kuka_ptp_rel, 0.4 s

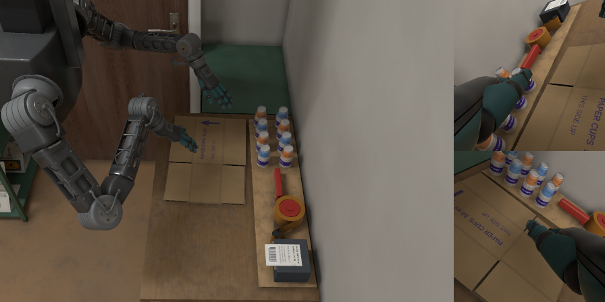R joints 32 29 -65 127 22 -97 69, 351 -17 186, -23 6 -97, 97 12 -23, 29, tips 55 104 75, 26 141 100, 5 153 102, -17 145 98. L joints 7 40 -14 115 50 -70 -13, 487 236 183, 1 1 -100, -77 64 0, 28, tips 55 -104 74, 26 -141 100, 5 -154 102, -17 -144 98. Torso joints 525. Base. Camera 520 -1081 1398, 3 65 -76, 100 1 5

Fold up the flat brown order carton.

R: PTP_REL {A1 -4.49, A2 -11.75, A3 -8.12, A4 -8.45, A5 -5.70, A6 0.98, A7 3.69}
R: GRIP(28.6)
L: PTP_REL {A1 -4.19, A2 1.44, A3 -3.67, A4 -3.96, A5 7.12, A6 6.10, A7 -16.38}
L: GRIP(28.3)
